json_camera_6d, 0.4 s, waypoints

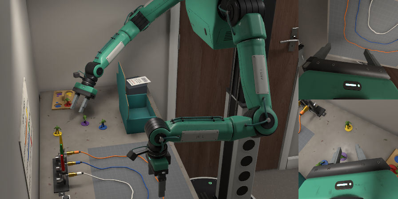R -350 45 2079, -39 91 -13, -83 -28 48, 46. L 24 283 1476, 0 87 49, -28 -48 83, 110. Base. Camera 1966, 1 -87 -49
{"right": {"position": [-0.350, 0.045, 2.079], "rotation": [-0.405, -0.294, -0.865, -0.827, -0.285, 0.484], "gripper": 0.046}, "left": {"position": [0.024, 0.283, 1.476], "rotation": [-0.961, 0.133, -0.243, -0.277, -0.476, 0.835], "gripper": 0.110}, "base": [0.000, 0.000, 0.000]}

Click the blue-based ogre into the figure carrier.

{"right": {"position": [-0.304, 0.056, 2.052], "rotation": [-0.023, -0.173, -0.985, -0.999, -0.027, 0.028], "gripper": 0.046}, "left": {"position": [0.025, 0.284, 1.475], "rotation": [-0.961, 0.132, -0.244, -0.277, -0.476, 0.834], "gripper": 0.110}, "base": [0.000, 0.000, 0.000]}
